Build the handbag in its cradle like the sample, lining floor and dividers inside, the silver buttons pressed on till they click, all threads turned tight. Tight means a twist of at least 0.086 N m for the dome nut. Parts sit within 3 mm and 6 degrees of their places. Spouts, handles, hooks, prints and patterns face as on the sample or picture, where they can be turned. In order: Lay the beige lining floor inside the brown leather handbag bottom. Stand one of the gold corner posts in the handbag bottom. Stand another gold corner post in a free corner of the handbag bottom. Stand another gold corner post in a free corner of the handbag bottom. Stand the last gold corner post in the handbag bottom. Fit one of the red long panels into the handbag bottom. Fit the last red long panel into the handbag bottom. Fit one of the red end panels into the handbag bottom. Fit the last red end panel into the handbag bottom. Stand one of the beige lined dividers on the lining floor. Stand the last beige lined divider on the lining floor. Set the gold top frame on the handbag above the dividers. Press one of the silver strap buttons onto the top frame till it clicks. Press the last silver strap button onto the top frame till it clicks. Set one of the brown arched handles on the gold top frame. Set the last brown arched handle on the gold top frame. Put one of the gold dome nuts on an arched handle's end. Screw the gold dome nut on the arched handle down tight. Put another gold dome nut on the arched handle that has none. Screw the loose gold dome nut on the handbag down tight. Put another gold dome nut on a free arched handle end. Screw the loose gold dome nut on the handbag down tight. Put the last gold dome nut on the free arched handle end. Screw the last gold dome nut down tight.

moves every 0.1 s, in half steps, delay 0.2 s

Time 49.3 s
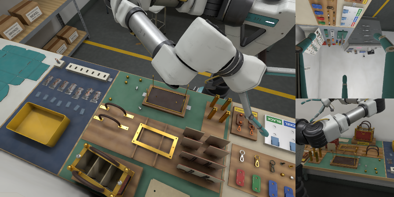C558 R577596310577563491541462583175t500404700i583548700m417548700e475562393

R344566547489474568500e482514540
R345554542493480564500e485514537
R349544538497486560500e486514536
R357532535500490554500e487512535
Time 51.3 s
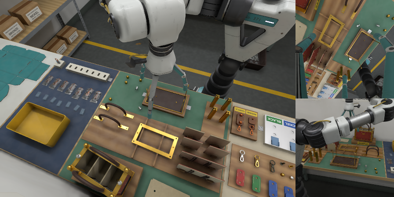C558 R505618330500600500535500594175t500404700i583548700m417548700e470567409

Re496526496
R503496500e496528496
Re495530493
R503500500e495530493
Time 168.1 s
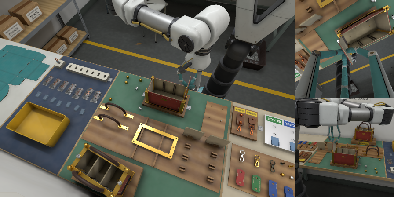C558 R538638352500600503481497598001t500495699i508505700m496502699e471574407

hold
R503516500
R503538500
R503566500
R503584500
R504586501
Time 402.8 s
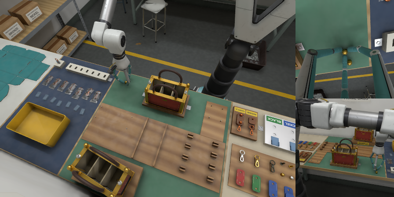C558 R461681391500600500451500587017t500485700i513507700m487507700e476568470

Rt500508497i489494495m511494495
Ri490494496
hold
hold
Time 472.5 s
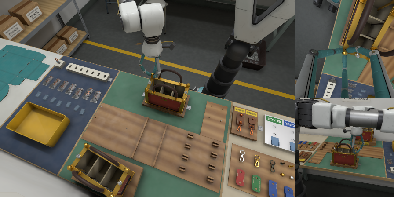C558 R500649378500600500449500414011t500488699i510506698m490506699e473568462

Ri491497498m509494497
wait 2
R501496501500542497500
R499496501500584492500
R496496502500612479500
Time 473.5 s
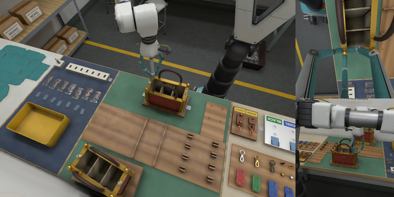C558 R500650378512599497411509456011t500489698i511506699m490506699e475567468

R490496505516610450500
R493496505528618458500
R497496503540626469500
R500496503550634475500
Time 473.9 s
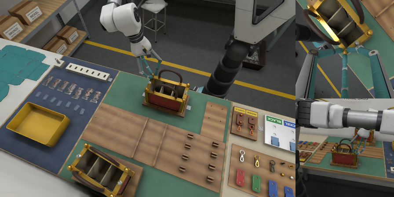C558 R500649378534593488408535516011t500488699i511506699m490506699e478565474

R501496501556636478500
R501496501557638479500
R503496500557638479500
R503498500557638479500
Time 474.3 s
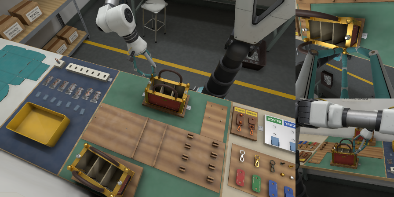C558 R499649378538591486442536573011t500488699i511506699m490505699e479565475

R503498500557638479500
R503498500558638478500t500507498m509496496
R504498501558638478500
R503498503558638478500
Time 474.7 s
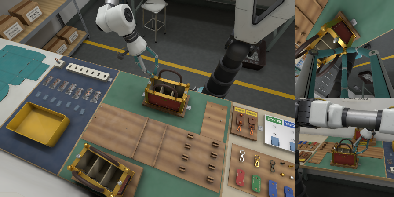C558 R499649378538591485514510599011t500488699i510506699m489505700e479564475

R503498503558636478500
R504498501558638478500
R504498501558638478500
R504498501559638480500i492497497m509492496
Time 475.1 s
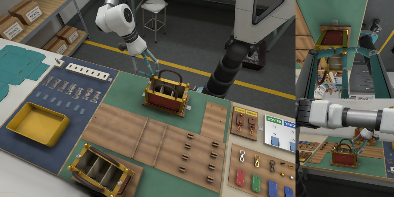C558 R499649378539591486582474551011t500488698i510506699m490507699e479564475

R504498501559638480500
R503498500557638479500
R503498500558638478500
R503500500558638478500i491497497m507491496
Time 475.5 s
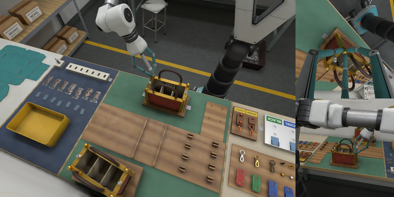C558 R499649378538591486590460482011t500489698i510505699m490508699e479564475

R503500500554630479500
R503500500540596485500m505490497
hold
hold
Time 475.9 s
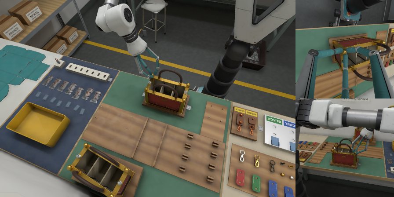C558 R499649378538591486538470412011t500488699i511505699m492508698e479563475

hold
Ri491499497m505489497
R503500503500500500500
R503500503490476505500t500504499i496499499m503495499
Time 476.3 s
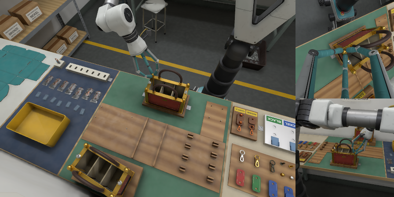C558 R499649378538591486522476406011t500488699i511505699m491507698e479563475

R503500503472434510500t500499500i500499500m501501500
R501500501455392516500i501500500m500501500
R503500500444366519500t500498500i502500500m500501500
R503498500440356524500t500498500i502500500m499501500
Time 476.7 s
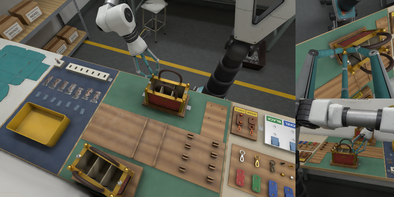C558 R499649378538591486532472410012t500488699i511506699m489507699e479563475

R503498500439354523500t500498500
R503496500437354524500m500501499
R504498501439354523500
R503498500439354523500i501501500
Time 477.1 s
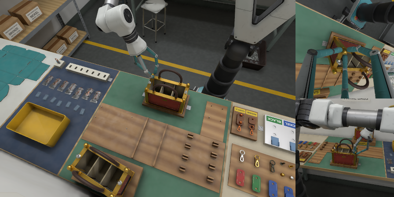C558 R499649378538591486585459468017t500485699i513507699m488508699e479563475

R504498501439352523500t500499500m498500501
R503498500437352524500i501502500
R503498500437354524500t500498500i501501500m498500501
R503498500437354524500i501501500
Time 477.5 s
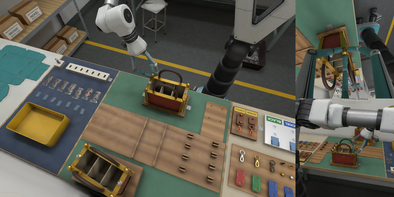C558 R499649378539591486581473551018t500484699i514507699m488509698e479564475

R504496501439354523500m499500500
R503496500439354523500
R503498500439354523500
R503498500439354523500
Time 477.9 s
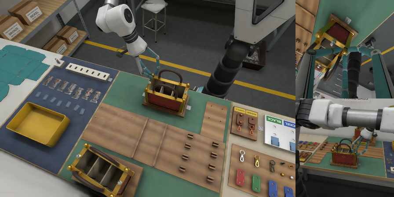C558 R499649378538591486508512599022t500482699i515509699m486509699e479563475

R504498501439354523500
R504498501439354523500
R504498501439352523500
R503498500439352523500
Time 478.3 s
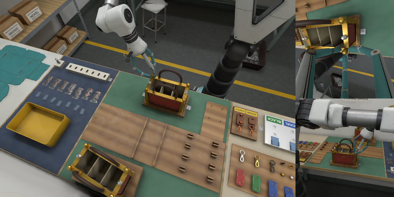C558 R499649378538591486435537566022t500482699i515509699m485509699e479563475

R503498500439352523500
R503498500458400516500t500503500i496498500m503498500
R503498500492484503500
R501496501525564490500t500503500i496498500m503498500
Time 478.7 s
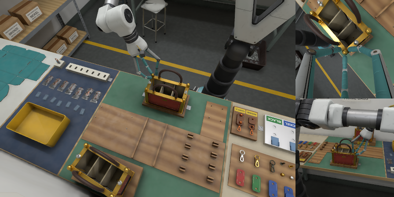C558 R499650378538591486408538495022t500482699i515509699m485509699e478563475

R501496501546614482500t500499500i499500500m500499500e500504506
R501498501556632481500t500503499i494497498m505497498
R504498501557638479500t500506498i490494496m509495497
R504498501558640478500t500507498m509495497
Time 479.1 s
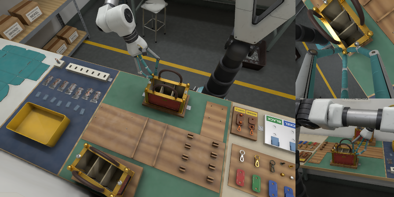C558 R499649378538591486408539504015t500485699i512507700m488507699e479563475

R504498501558640478500m507495497
R504498501558640478500i491497497m506494497
R503498500560638479500i490498497
R503498500560638479500m506493497
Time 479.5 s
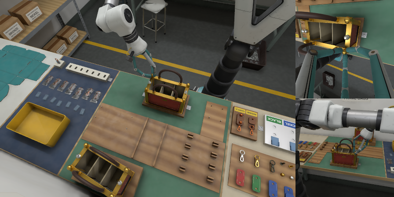C558 R499649378538591486453532582012t500487698i511504699m491507699e479564475

R503498500560638479500
R503500500559640480500
R503500500559640480500
R503500500557640479500
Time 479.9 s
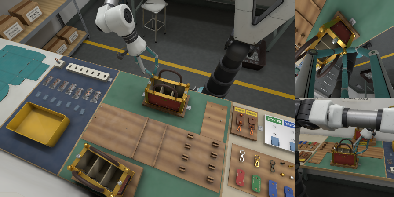C558 R499649378539591486518507598011t500487698i510505699m490506699e479564475

R503498500557640479500t500503499i493498498
R503498500558640478500t500504499i492497497m508492496
R503498500558640478500m507491496
R503498500558640478500i492498497m507490496
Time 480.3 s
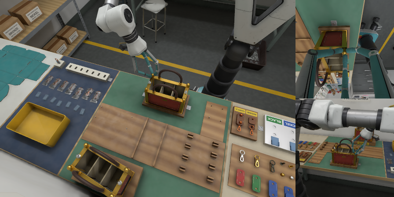C558 R499650378538591486580475555011t500488698i509506699m490508699e479563475

R503498500560638479500
R503498500560638479500
R503500500560638479500
R501500501558640478500
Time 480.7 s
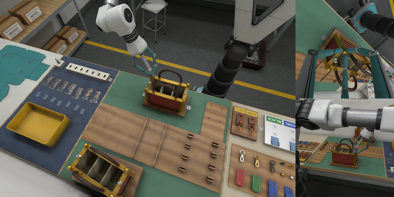C558 R499649378538591485588459476011t500488698i509507698m490507698e479563475

R501500501557640479500i493496498m505492498
R501500501549616482500
R503502503532576489500
hold
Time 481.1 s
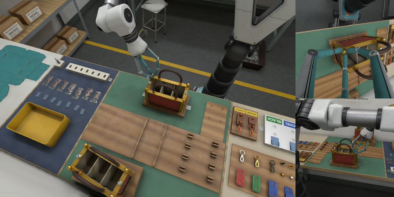C558 R499649378538591485538470413011t500487698i509506699m491507698e479562475

R503500503
Re501508501
hold
Ri491497496m505492497
